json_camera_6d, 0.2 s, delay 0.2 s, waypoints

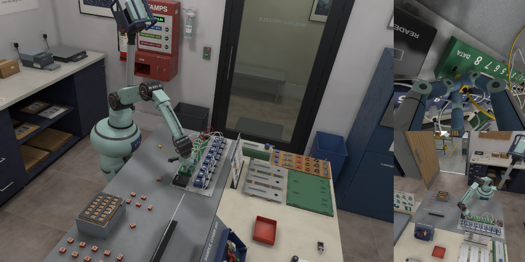R -48 202 1700, 7 53 84, 30 -82 49, 5, tips 0 -6 142, 12 3 145, -13 3 145. Base. Camera 2023, 8 -85 -53
{"arm": {"position": [-0.048, 0.202, 1.700], "rotation": [-0.953, -0.214, 0.217, 0.296, -0.820, 0.490], "gripper": 0.005, "thumb": [0.000, -0.006, 0.142], "index": [0.012, 0.003, 0.145], "middle": [-0.013, 0.003, 0.145]}, "base": [0.000, 0.000, 0.000]}

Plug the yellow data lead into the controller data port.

{"arm": {"position": [-0.054, 0.200, 1.700], "rotation": [-0.953, -0.214, 0.217, 0.296, -0.820, 0.490], "gripper": 0.012, "thumb": [0.000, -0.001, 0.140], "index": [-0.021, -0.005, 0.122], "middle": [0.020, -0.005, 0.121]}, "base": [-0.001, 0.000, 0.000]}
